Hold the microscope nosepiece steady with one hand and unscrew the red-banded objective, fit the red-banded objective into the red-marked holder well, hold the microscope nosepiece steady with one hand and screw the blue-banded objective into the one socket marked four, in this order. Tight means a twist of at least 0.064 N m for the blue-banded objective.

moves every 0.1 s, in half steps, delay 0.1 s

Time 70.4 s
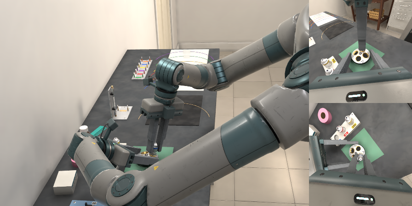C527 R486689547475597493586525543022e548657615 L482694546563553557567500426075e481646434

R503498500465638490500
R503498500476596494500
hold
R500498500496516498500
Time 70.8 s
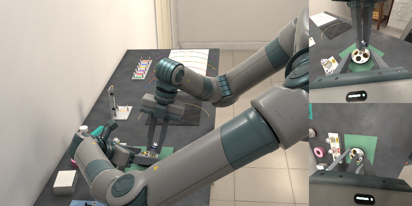C527 R487689547475597493593522471022e552669605 L482694546563553557567500426075e481646434

hold
hold
R501498502500500500515
R501498502500500500509
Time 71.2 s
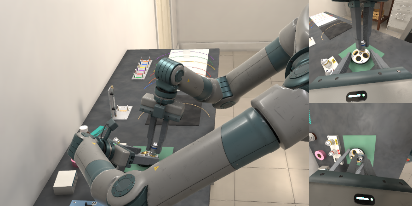C527 R487689547475597493592521468022e552669604 L482694546563553557567500426075e481646434

R503498500501498502500
R503498497508468503500e489464536
R503498497519422507500
R501498502529382509500e475416575
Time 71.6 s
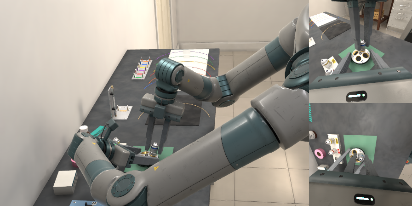C527 R486689547475597493596524483031e550665609 L482694546563553557567500426075e481646434

R504498502535360510500
R504498502536352511500
R503498500538350510500
R503496500537352513500
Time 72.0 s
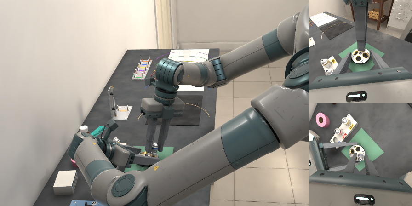C527 R486689547475597493580525555031e547655617 L482694546563553557567500426075e481646434

R501496502537352513500
R503496500536352511500
R503498500538352510500
R503498500538352510500
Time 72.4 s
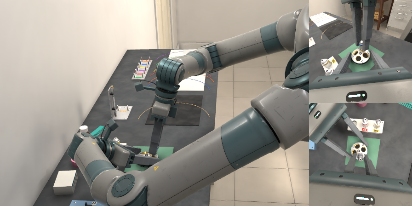C527 R486689547475596493507509599031e544643623 L482694546563553557567500426075e481646434

R503498500538352510500
R503498500536352511500
R503498500536350511500
R503498500536350511500e485434513
